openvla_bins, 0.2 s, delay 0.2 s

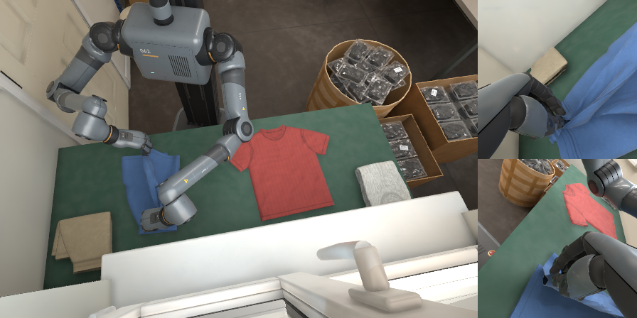R -378 -47 943, -8 37 92, 99 -5 11, 0, tips 17 52 119, 25 62 123, 6 60 124, -14 59 121. L -290 219 880, -9 39 92, 99 -10 14, 0, tips 15 -49 122, 25 -62 124, 6 -63 124, -14 -59 121. Base. Camera 974, 1 -38 -93

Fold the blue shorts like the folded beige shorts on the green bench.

115 133 138 128 124 130 0 128 128 128 128 128 128 128 128 128 128 128 128 121 131 133 127 126 129 0 128 128 128 128 128 128 128 128 128 128 128 128 128 128 128
